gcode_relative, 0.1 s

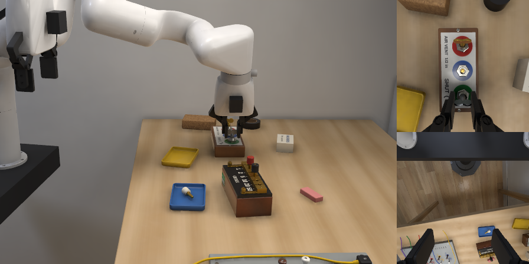R 362 -37 298, 0 0 -100, 0 100 0, 89. L 678 410 73, -4 25 -97, 98 18 1, 26. Camera 777 -885 520, -14 93 -34, 99 15 2

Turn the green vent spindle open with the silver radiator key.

T2 G91 G1 X0.3 Y0.0 Z0.0 A0.4 B0.1 C5.5 S19.8
